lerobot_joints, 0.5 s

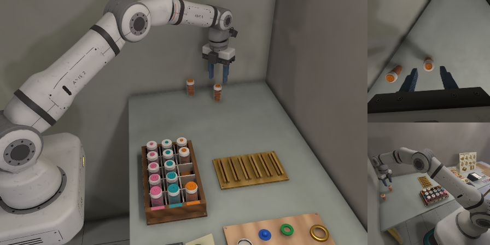R joints -32 59 52 0 68 -8, 675 380 95, 1 0 -100, 65 -76 0, 50. Torso joints 464. Base. Camera 347 -622 704, 14 78 -61, 97 -22 -5
{"j1.pos": -31.8, "j2.pos": 59.2, "j3.pos": 52.3, "j4.pos": -0.1, "j5.pos": 68.1, "j6.pos": -8.5, "grip.pos": 45, "t1.pos": 464.3, "forward.pos": 0.0, "left.pos": 0.0, "turn_left.pos": 0.0}

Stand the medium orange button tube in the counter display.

{"j1.pos": -31.8, "j2.pos": 60.6, "j3.pos": 53.7, "j4.pos": 0.0, "j5.pos": 65.3, "j6.pos": -8.5, "grip.pos": 46, "t1.pos": 464.3, "forward.pos": 0.0, "left.pos": 0.0, "turn_left.pos": 0.0}
